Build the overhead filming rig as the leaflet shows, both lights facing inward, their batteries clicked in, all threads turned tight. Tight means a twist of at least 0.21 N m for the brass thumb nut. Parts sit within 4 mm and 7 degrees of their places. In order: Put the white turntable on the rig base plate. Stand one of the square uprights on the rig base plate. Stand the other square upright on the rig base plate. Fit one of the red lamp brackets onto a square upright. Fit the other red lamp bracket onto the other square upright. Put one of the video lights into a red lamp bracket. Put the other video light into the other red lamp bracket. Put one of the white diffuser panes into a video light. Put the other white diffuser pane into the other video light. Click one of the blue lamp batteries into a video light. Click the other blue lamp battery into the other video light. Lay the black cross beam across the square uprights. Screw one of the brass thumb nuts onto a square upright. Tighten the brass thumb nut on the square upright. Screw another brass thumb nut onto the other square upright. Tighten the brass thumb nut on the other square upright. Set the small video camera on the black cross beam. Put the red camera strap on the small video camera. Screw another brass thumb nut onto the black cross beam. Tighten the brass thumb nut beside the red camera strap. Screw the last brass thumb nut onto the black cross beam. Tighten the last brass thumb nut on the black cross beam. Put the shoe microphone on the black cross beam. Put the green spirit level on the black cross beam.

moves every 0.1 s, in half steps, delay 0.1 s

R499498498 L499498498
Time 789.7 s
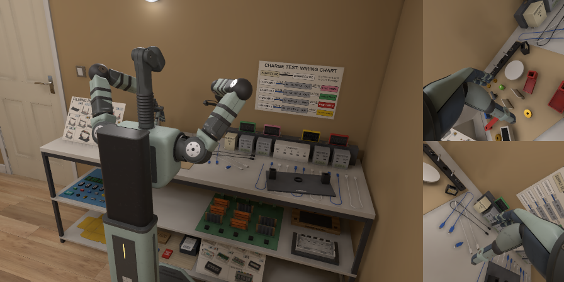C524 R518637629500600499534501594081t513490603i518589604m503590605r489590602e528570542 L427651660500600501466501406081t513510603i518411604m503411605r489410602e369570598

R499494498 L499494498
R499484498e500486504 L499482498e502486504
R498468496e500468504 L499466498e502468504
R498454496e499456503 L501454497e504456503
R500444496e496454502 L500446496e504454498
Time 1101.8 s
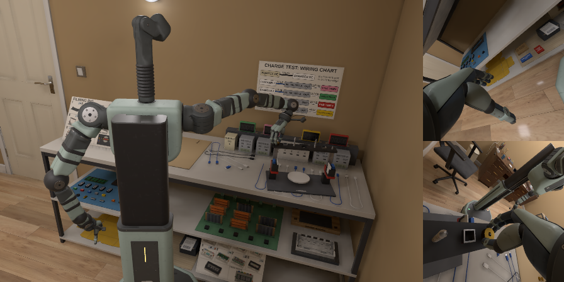C524 R587652604500600500421500438020t512523604i520555605m505556605r491536547e543591588 L358772556500600500504500400081t513510603i518411604m503410605r489410602e346660510

R496496499
Rt503513497i499491498m500494498
R500496497501494501500t501507499i499496499m500497499
R499496499500486500500t500501500i499501500m500501500
R497492497500460500500t500500499
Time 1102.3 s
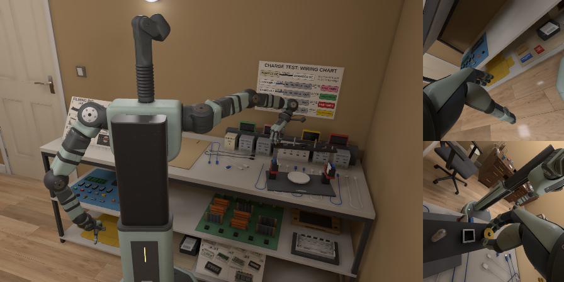C524 R587652604500600500423500436022t513521605i520555606m505556605r491536547e543591588 L358772556500600500504500400081t513510603i518411604m503410605r489410602e346660510

R496486499501422499500i500501500m500501500
R496486499501398499500t499500500m500501500
R496488499500392497500t499498500i500501500m500502500
R497494497499390499500t500496500i500503499m500503500
R500496497499390499500t500497500m500502500
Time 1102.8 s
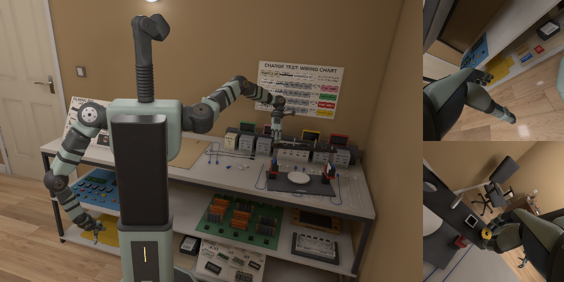C524 R586650604500600500489501401026t512520604i520558606m505559605r491536547e531578595 L357772556500600500504500400081t513510603i518411604m503410605r489410602e346660510

R500498497499390499500i500503500r500499504e431430504
R500498497501390499500
R497498497501392499500r500499504
R497498497500392497500r500499504
R499498499500390497500i500499500r500499504e470460483
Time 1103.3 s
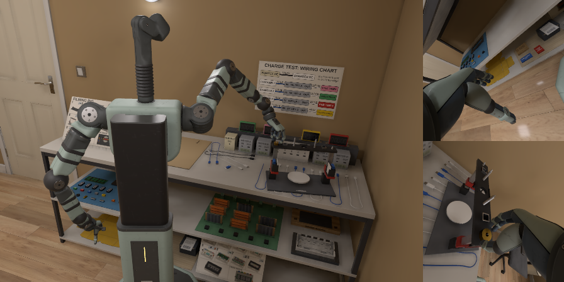C524 R586650603500600500584500446031t512517604i520561606m505561605r491535552e513557594 L357772556500600500504500400081t513510603i518411604m503410605r489410602e346660510

R501498499501390499500r500499503
R501500499501392499500
R501504499501392499500r500500501
R501508499500392500500
R503508497500390500500
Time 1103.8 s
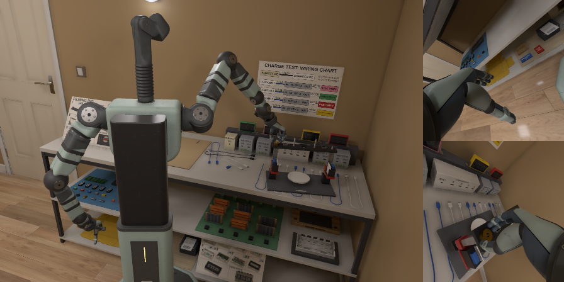C524 R586651604500600500595500532031t512517604i520560606m505561605r491534555e516550586 L357772556500600500504500400081t513510603i518411604m503410605r489410602e346660510

R503506497501416499500
R501502499503460497500
hold
hold
Ri500498500m500499500
